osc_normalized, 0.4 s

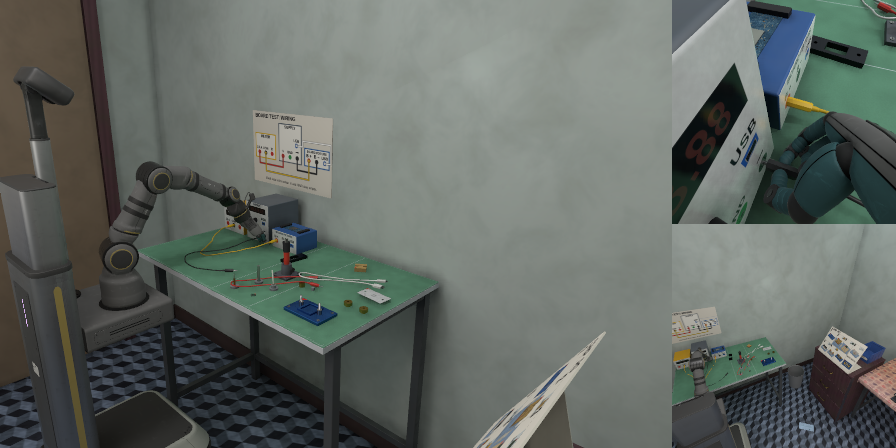R 589 -46 23, 58 33 -74, -6 -89 -44, 0, tips 14 30 90, 15 47 92, 5 38 53. Base. Camera -548 -1438 649, 71 63 -30, 67 -75 2

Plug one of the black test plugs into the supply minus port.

[0.039, -0.002, -0.003, 0.000, 0.000, 0.000, 0.99, 0.000, 0.000, 0.000, 0.000, 0.000, 0.000, 0.000, 0.000, 0.000, 0.000, 0.000, 0.000]
